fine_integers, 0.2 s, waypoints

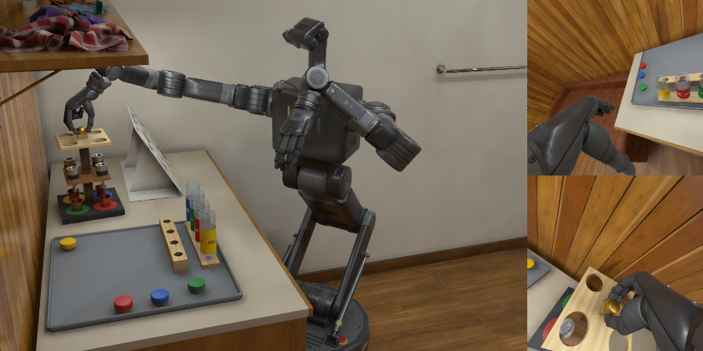R 556 -589 1108, 0 0 -100, 75 -66 0, 25, tips 15 26 125, 24 66 126, 6 65 126, -10 40 66, -21 39 60. L 499 149 1135, -1 0 -100, -100 0 1, 96, tips 15 12 123, 21 -106 124, 4 -106 125, -13 -107 122, -28 -104 102. Base. Camera 1766 796 1665, -80 -46 -38, -50 86 1
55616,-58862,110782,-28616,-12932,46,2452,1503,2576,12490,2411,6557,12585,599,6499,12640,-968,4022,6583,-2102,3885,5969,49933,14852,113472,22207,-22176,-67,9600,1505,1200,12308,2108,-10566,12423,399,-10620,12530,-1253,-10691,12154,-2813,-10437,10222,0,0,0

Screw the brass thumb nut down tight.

55580,-58830,110740,-28614,-12926,54,680,1803,5976,11190,2111,4857,11985,599,5099,11940,-968,4022,6283,-2102,3885,5669,49935,14879,113468,22210,-22179,-67,9600,1505,1200,12308,2108,-10565,12424,400,-10619,12530,-1253,-10691,12154,-2813,-10437,10222,1,-2,-3
